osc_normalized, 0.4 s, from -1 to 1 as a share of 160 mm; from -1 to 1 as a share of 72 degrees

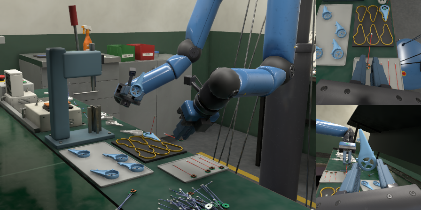R 479 12 174, 3 97 23, 89 -13 43, 39. L 398 255 104, 25 -62 -75, -97 -20 -15, 15. Base. Camera 740 1178 426, -28 -93 -24, -96 28 1

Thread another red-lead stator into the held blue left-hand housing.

[0.000, 0.000, 0.000, 0.000, 0.000, 0.000, 1.00, 0.209, -0.345, 0.437, 0.085, -0.122, -0.115, 0.87, 0.000, 0.000, 0.000]
